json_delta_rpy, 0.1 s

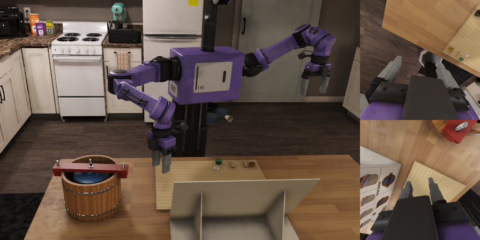R 574 -376 1052, -1 -1 -100, -94 -34 1, 44. L 482 329 1222, 0 0 -100, 0 -100 0, 94. Base. Camera 1543 -710 1695, -84 35 -41, 37 93 3

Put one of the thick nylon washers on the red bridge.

{"right": {"position": {"x": 8.8, "y": 22.4, "z": -14.7}, "rotation": {"roll": 0.0, "pitch": 0.1, "yaw": 4.4}, "grip": 0.44}}
